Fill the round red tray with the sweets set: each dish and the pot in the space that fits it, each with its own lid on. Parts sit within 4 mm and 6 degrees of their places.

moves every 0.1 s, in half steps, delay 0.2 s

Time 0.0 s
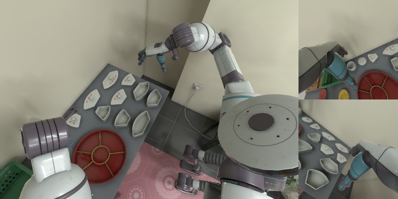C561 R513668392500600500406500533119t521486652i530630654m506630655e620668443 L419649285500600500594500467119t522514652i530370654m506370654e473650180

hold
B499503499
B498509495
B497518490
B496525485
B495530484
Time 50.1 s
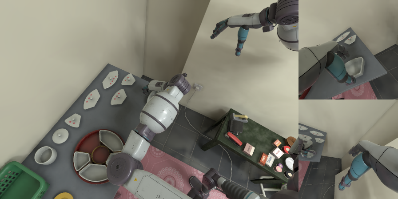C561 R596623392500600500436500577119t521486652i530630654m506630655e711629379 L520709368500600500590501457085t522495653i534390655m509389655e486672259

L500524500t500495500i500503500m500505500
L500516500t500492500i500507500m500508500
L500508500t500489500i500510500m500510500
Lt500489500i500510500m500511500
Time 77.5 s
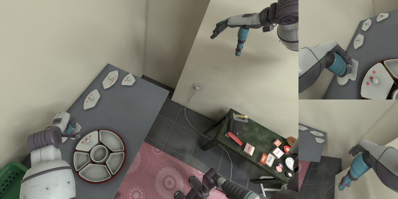C561 R596623392500600500436500577119t521486652i530630654m506630655e711629379 L413697304498600501522501402007t521458653i534431655m509430654e463642175

L545500395499546498500
L543514404500542496500
L536524415500538496500
L525528439500528496500
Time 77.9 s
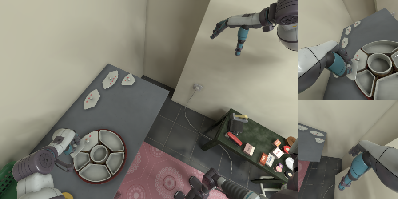C561 R596623392500600500436500577119t521486652i530630654m506630655e711629379 L422697283498600501490501401007t521458653i534431655m509430654e468635158

L515524464499516498500
L507514486499508498500
hold
hold
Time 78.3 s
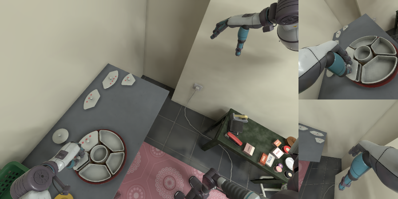C561 R596623392500600500436500577119t521486652i530630654m506630655e711629379 L427702274499600501476501403007t521458653i534431655m509430654e471634152

hold
hold
L499506498501498497500
L498514497
L499518498502498499500
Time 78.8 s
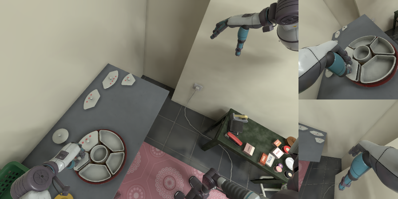C561 R596623392500600500436500577119t521486652i530630654m506630655e711629379 L427702274500600501476501403007t521458653i534431655m509430654e470634152

L500518500
L500516500
L502514499
L500508500
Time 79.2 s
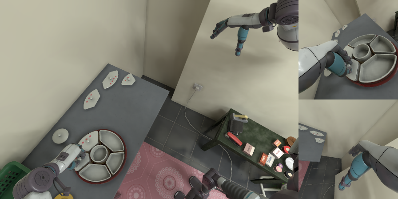C561 R596623392500600500436500577119t521486652i530630654m506630655e711629379 L426706274501600502477502403007t521458653i534431655m509430654e471635152

L500504500
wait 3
L500502500t500498499i500502499m500501500
L500504500t500501500i500500501m500501500
Li500499500m500499500
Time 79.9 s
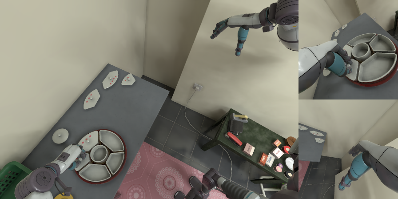C561 R596623392500600500436500577119t521486652i530630654m506630655e711629379 L426707274501600502477502403007t521458653i534431655m509430654e471635152

Lt500501500
Lt500501500i500498499m500498500
Lt500502500i500498500m500498500
Lt500506500i500494500m500493500
Lt500510500i500490499m500491500
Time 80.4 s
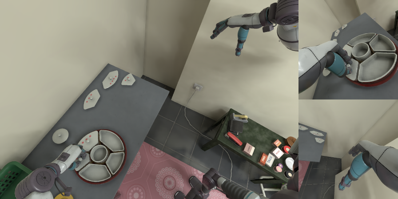C561 R596623392500600500436500577119t521486652i530630654m506630655e711629379 L426707274501600502477502403009t521459653i534429655m509429654e471636153

Lt500510500i500492499
Lt500509501i500495500
L500498500
L499488503500498500500t501504501
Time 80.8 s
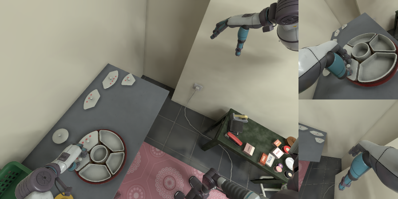C561 R596623392500600500436500577119t521486652i530630654m506630655e711629379 L426707274501600501477502403026t521467653i534420654m509420654e471636153

L493476507500494500500t501501500
L476472522498482501500t500496500
L455476538498468501500t500494500e488504526
L432488560498452501500t500494500e481512548
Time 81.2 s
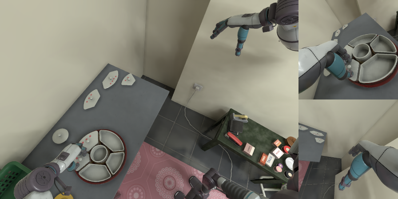C561 R596623392500600500436500577119t521486652i530630654m506630655e711629379 L425704275501600501480501402031t522471653i534419655m509420654e470635153

L411494576498438501500t500496500e477520564
L403504586498430501500e475528580
L400508585499428503500e478528585
L409520580500434504500e482530590
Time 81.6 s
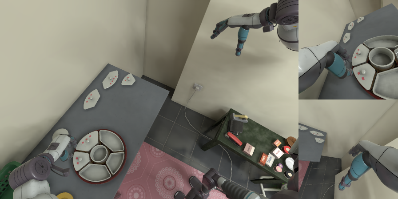C561 R596623392500600500436500577119t521486652i530630654m506630655e711629379 L410702288501600500517499401025t522465653i534419655m509420654e466639166

L421532570500442504500e487530587
L444534550500458504500
L463524531500474504500
L481512512500486504500
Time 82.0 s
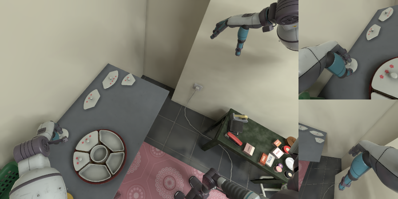C561 R596623392500600500436500577119t521486652i530630654m506630655e711629379 L392706303502600500558499419024t522464653i534419655m509420654e462645184

L495506503
hold
hold
hold
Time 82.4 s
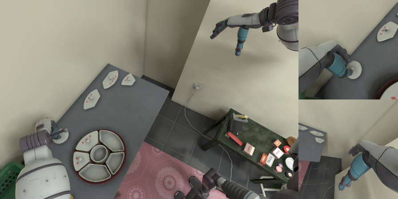C561 R596623392500600500436500577119t521486652i530630654m506630655e711629379 L389709306501600500565500424024t522464653i534419655m509420654e462646187

hold
hold
L499510498
L499520498
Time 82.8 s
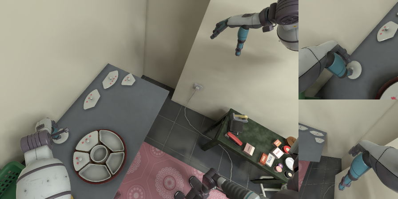C561 R596623392500600500436500577119t521486652i530630654m506630655e711629379 L389709306500600500565500424024t522464653i534419655m509420654e462646187

L499530498
L498530501t500498500i500502500m500501501
L500524500t500495500i500506500m500504501
L500516500m500504500
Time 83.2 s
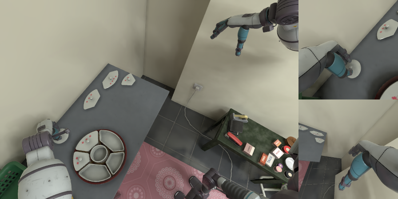C561 R596623392500600500436500577119t521486652i530630654m506630655e711629379 L388713305500600500565500424024t522464653i534420655m509420654e463648187

L500508500t500495500i500506500m500506500
Lt500495500i500506500m500506500
Lt499495500i500506500
Lt499495500i500506500m500506500
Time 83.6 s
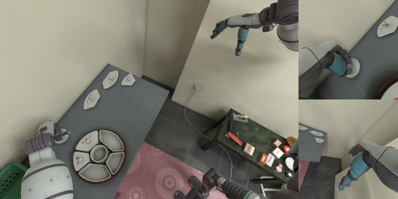C561 R596623392500600500436500577119t521486652i530630654m506630655e711629379 L388716305500600500565500424013t522459653i534426655m509425655e463649188

Lt500500499i500501499m500506499
Lt500498499i499503499m500501499
Lt501494498i499504498m500501498
Li499504499m500500499
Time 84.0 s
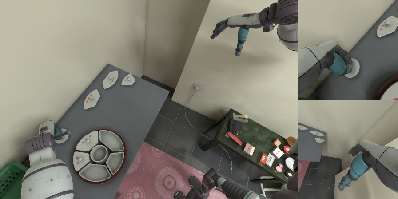C561 R596623392500600500436500577119t521486652i530630654m506630655e711629379 L388716306500600500565500424007t521458654i534430655m509430655e463649188

hold
hold
L503488498498502501500
L511474495498506501500
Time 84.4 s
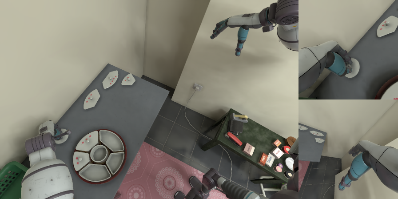C561 R596623392500600500436500577119t521486652i530630654m506630655e711629379 L388716305500600500565500424006t521457653i534430655m509429654e463649188

L530446488500516500500
L554428477500528500500e500462445
L583416463500542500500e505452423
L607424453502554499500e510454415
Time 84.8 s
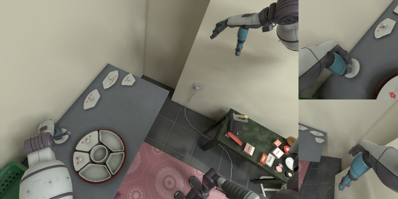C561 R596623392500600500436500577119t521486652i530630654m506630655e711629379 L393709304499600500559500419006t521457653i534430655m509429654e463645181

L620446447501562497500
L624468445501564497500
L625486446500564496500
L623496447500564496500
